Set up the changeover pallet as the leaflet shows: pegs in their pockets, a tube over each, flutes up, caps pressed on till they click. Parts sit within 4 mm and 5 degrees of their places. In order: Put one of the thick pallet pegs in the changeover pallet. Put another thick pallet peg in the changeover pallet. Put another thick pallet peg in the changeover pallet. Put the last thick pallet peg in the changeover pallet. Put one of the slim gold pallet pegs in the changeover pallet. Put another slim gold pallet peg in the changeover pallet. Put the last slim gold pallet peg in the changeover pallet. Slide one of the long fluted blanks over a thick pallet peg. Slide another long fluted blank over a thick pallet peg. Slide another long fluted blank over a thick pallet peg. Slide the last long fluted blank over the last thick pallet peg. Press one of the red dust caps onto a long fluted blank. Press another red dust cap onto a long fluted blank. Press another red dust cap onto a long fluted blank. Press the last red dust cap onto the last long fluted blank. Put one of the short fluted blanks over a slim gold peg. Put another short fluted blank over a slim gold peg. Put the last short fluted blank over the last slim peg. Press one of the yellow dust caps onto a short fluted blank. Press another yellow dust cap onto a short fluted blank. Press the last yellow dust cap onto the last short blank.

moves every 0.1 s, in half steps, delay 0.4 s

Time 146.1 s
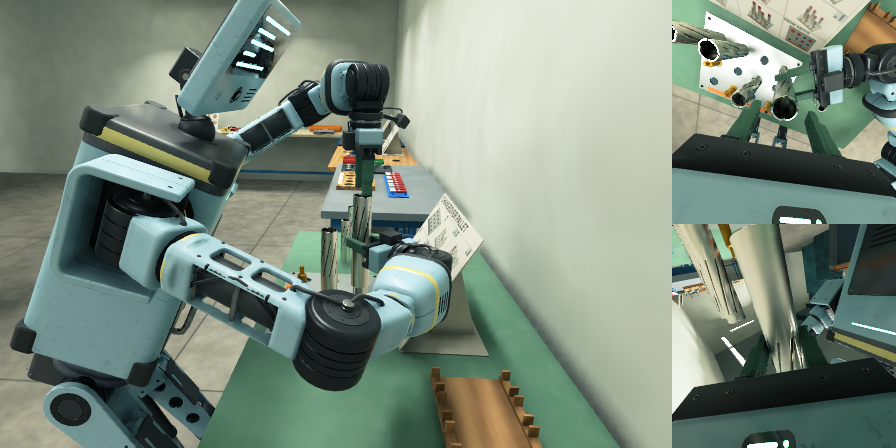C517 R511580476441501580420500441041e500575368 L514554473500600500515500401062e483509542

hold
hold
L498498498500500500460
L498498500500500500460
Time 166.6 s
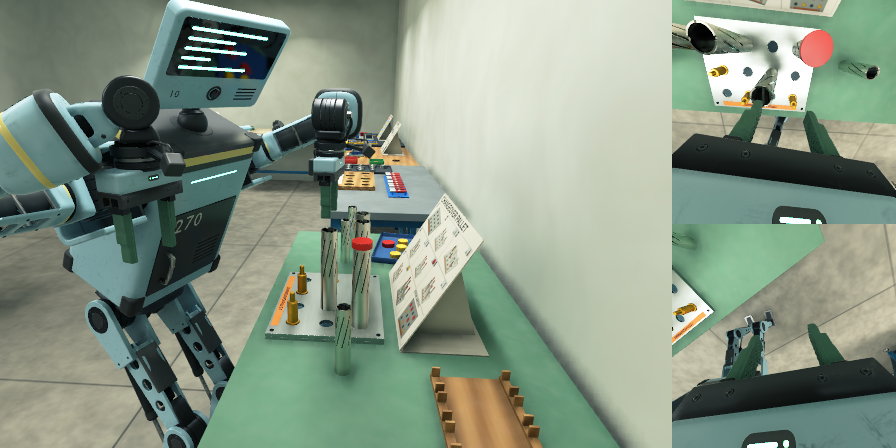C517 R430561401500600501460500408065e365541378 L499567490500600498480498402059e504519570

L563512580
L563514580
L565510578
L563510578e489514553
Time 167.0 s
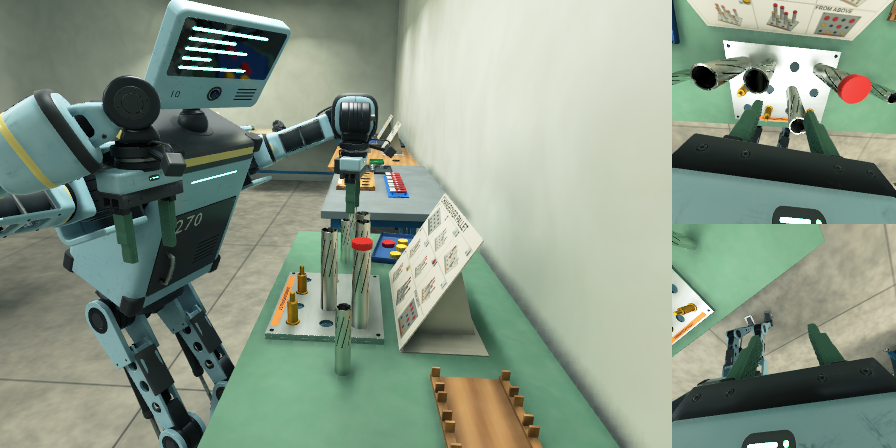C517 R430561401500600501460501408065e365541378 L514569508500600498480498402059e505522587

L563512578e488514551
L563512578e488516545
L563510578e489512537
L565512580
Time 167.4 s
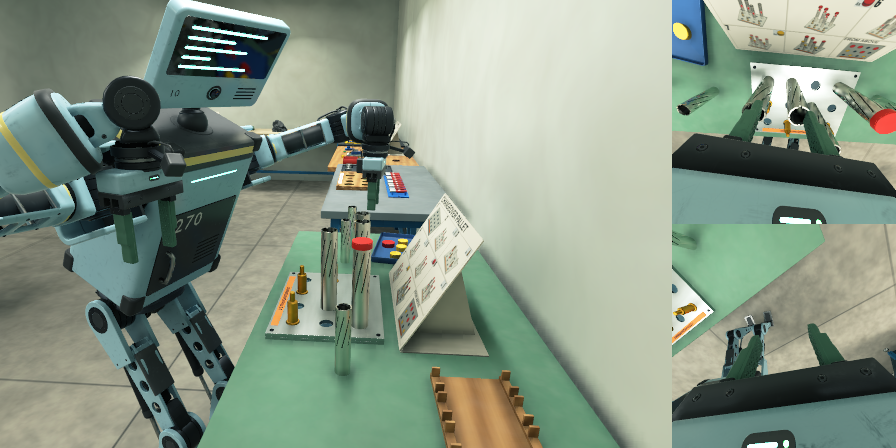C517 R430561401500600501460500408065e365541378 L528572526499600499480499402059e504527601

L563514580
L563516580
L563518578
L563522576
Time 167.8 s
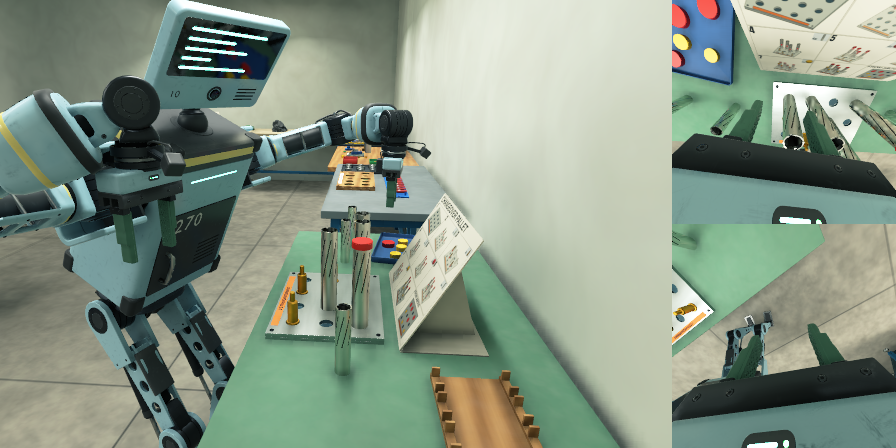C517 R430561401500600501460500408065e365541378 L544575546500600499480499402059e501531610

L561530574e501512506
L560534574502500498500e502508502
L556546571
L551558563
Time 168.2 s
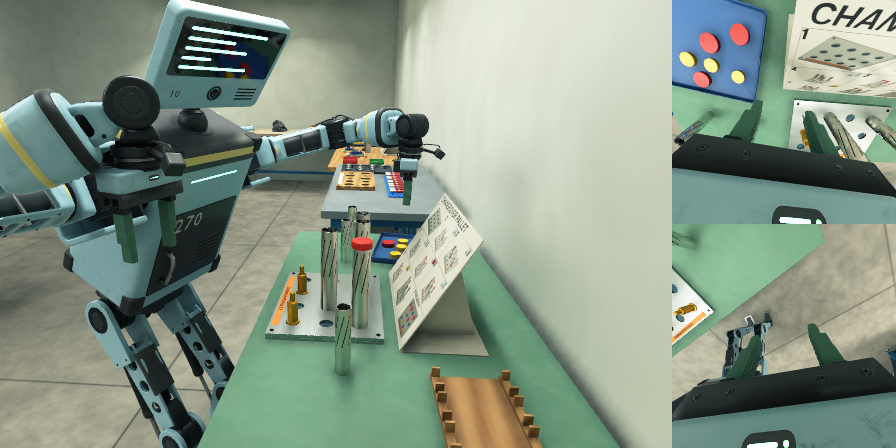C517 R430561401500600501460500408065e365541378 L556578562499600499480499402059e500535614

L544572552
L534584538
L523594527
L516598518e509538489
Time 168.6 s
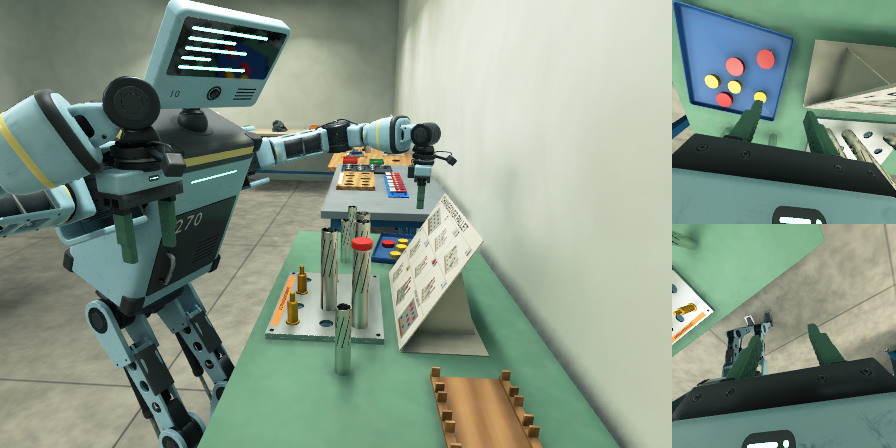C517 R430561401500600501460500408065e365541378 L568588578500600499480499402059e501539614

L511590511e507534489
L505578507e505530491
L502558502
L500536500
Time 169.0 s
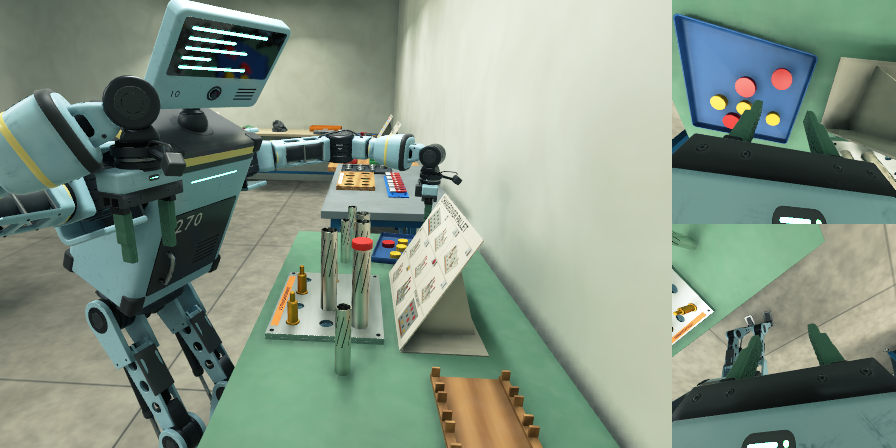C517 R430561401500600501460500408065e365541378 L576610587500600500481500402059e503548611

L500518498
hold
L500500500
hold
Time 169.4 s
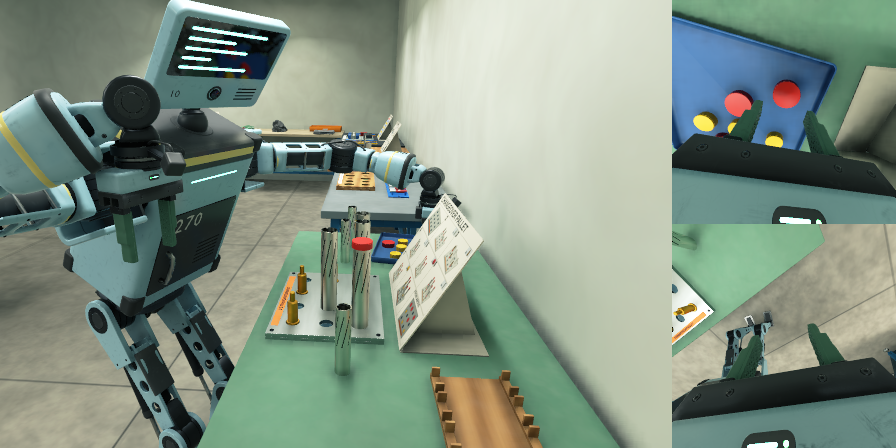C517 R430561402500600501460500408065e365541378 L576622588500600500481500402059e504553609

L500502500
L506514499
L513526495
L509536495
L502538498
